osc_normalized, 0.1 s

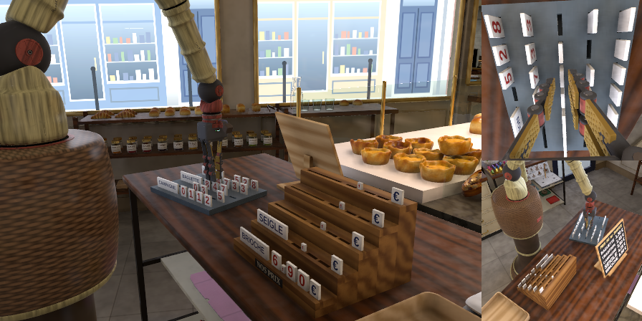R 587 120 79, 1 0 -100, -99 -13 -1, 21. Base. Camera -116 -1021 473, 56 79 -25, 81 -58 -2

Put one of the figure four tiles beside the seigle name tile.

[0.003, 0.002, -0.047, 0.000, 0.000, 0.000, 0.68, 0.000, 0.000, 0.000]
